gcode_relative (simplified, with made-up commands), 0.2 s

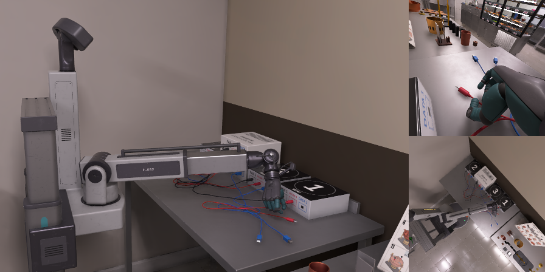R 692 -389 27, 30 -27 -92, -75 -66 -5, 9, tips 18 28 104, 18 68 105, 6 37 87, -9 31 79, -18 32 70. Base. Camera -189 -1574 683, 40 89 -24, 92 -40 3

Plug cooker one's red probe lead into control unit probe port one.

G91 G1 X4.8 Y-6.1 Z-5.1 A0.0 B0.0 C0.0 S8.9
